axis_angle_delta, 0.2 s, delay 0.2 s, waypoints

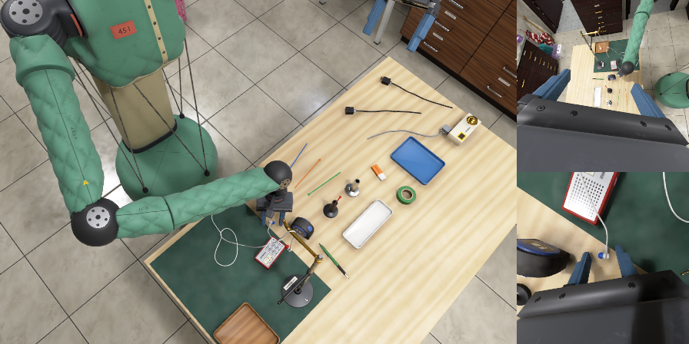R 766 46 14, 27 -22 -94, -63 -78 0, 45. L 742 329 646, 27 -69 -67, -92 2 -39, 110. Camera 1061 -299 1292, -33 29 -90, 61 79 4

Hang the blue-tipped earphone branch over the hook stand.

right position: 0.0 0.0 -0.1; rotation: 0.47 -0.47 -0.75 0.5; gripper: 0.0
left position: 0.0 0.0 0.0; rotation: 0.74 -0.68 -0.01 0.1
